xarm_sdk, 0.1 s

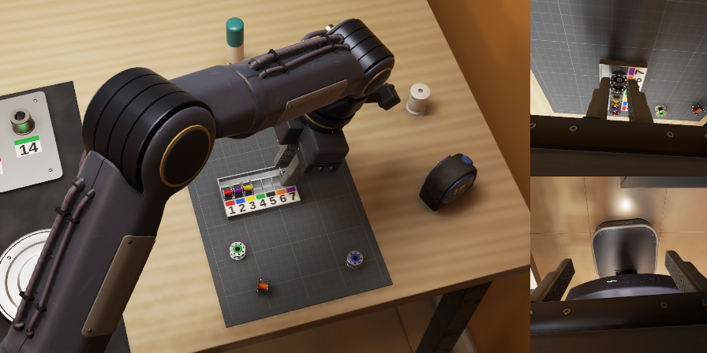R 377 19 215, 0 0 -100, 0 -100 0, 110. L 456 475 43, -32 3 -95, -9 -100 0, 20. Camera 207 -69 1042, 19 47 -86, 94 -35 2
right.set_servo_cartesian([376.7, 19.1, 214.7, 179.9, 0.1, 0.0])
right.set_gripper_position(850)
left.set_servo_cartesian([456.0, 474.7, 42.9, 179.9, 18.6, -5.4])
left.set_gripper_position(154)

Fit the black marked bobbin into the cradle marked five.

right.set_servo_cartesian([376.6, 19.1, 214.7, 180.0, 0.1, 0.0])
left.set_servo_cartesian([443.3, 475.9, 44.8, 179.9, 18.7, -5.4])
left.set_gripper_position(133)
